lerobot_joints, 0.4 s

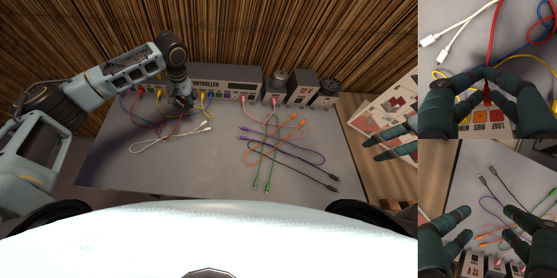R joints 67 122 -55 135 109 -92 -90, 261 -417 213, 0 1 -100, -30 95 0, 40, tips 18 -28 131, 19 28 131, -19 28 131, -19 -28 131. L joints 71 27 -74 88 73 -96 -44, 500 95 74, 0 0 -100, 21 98 0, 0, tips 18 1 129, 19 -8 130, -19 -11 130, -19 10 130. Torso joints 713. Base. Head 0 63. Camera 115 -1 543, 45 0 -89, 0 -100 0
{"right_j1.pos": 67.3, "right_j2.pos": 122.1, "right_j3.pos": -55.5, "right_j4.pos": 135.3, "right_j5.pos": 109.1, "right_j6.pos": -91.6, "right_j7.pos": -90.2, "right_grip.pos": 36, "right_thumb_x.pos": 18.3, "right_thumb_y.pos": -28.1, "right_thumb_z.pos": 131.2, "right_index_x.pos": 18.6, "right_index_y.pos": 28.0, "right_index_z.pos": 131.3, "right_middle_x.pos": -18.6, "right_middle_y.pos": 28.3, "right_middle_z.pos": 130.9, "right_ring_x.pos": -18.6, "right_ring_y.pos": -28.5, "right_ring_z.pos": 130.6, "left_j1.pos": 70.8, "left_j2.pos": 27.3, "left_j3.pos": -74.5, "left_j4.pos": 88.3, "left_j5.pos": 72.9, "left_j6.pos": -95.7, "left_j7.pos": -44.1, "left_grip.pos": 0, "left_thumb_x.pos": 18.5, "left_thumb_y.pos": 0.7, "left_thumb_z.pos": 129.0, "left_index_x.pos": 18.6, "left_index_y.pos": -8.2, "left_index_z.pos": 129.9, "left_middle_x.pos": -18.6, "left_middle_y.pos": -10.8, "left_middle_z.pos": 130.0, "left_ring_x.pos": -18.6, "left_ring_y.pos": 9.9, "left_ring_z.pos": 130.0, "t1.pos": 713.0, "forward.pos": 0.0, "left.pos": 0.0, "turn_left.pos": 0.0, "pan.pos": -0.1, "tilt.pos": 63.1}

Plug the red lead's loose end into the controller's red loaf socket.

{"right_j1.pos": 67.4, "right_j2.pos": 122.2, "right_j3.pos": -55.5, "right_j4.pos": 135.4, "right_j5.pos": 109.2, "right_j6.pos": -91.6, "right_j7.pos": -90.3, "right_grip.pos": 35, "right_thumb_x.pos": 18.3, "right_thumb_y.pos": -28.5, "right_thumb_z.pos": 131.3, "right_index_x.pos": 18.6, "right_index_y.pos": 27.7, "right_index_z.pos": 131.2, "right_middle_x.pos": -18.6, "right_middle_y.pos": 28.0, "right_middle_z.pos": 130.8, "right_ring_x.pos": -18.6, "right_ring_y.pos": -29.1, "right_ring_z.pos": 130.7, "left_j1.pos": 69.5, "left_j2.pos": 23.6, "left_j3.pos": -75.1, "left_j4.pos": 76.9, "left_j5.pos": 70.1, "left_j6.pos": -91.5, "left_j7.pos": -45.5, "left_grip.pos": 0, "left_thumb_x.pos": 18.5, "left_thumb_y.pos": -31.5, "left_thumb_z.pos": 99.4, "left_index_x.pos": 18.6, "left_index_y.pos": 37.7, "left_index_z.pos": 80.6, "left_middle_x.pos": -18.6, "left_middle_y.pos": 36.8, "left_middle_z.pos": 81.5, "left_ring_x.pos": -18.6, "left_ring_y.pos": -36.6, "left_ring_z.pos": 81.5, "t1.pos": 713.0, "forward.pos": -0.1, "left.pos": 0.0, "turn_left.pos": 0.0, "pan.pos": 0.0, "tilt.pos": 63.0}
